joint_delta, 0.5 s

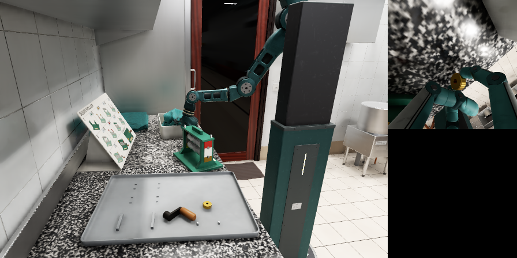R joints -72 23 62 11 -68 146, 211 390 867, 8 -34 -94, 22 -91 35, 35, tips 0 29 106, 21 12 151, -21 12 153. Torso joints 832. Base. Camera -971 631 1358, 93 -18 -33, -19 -98 1

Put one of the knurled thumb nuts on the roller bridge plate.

R578362698671577372485t500500500i496498498m506497498 B500500500
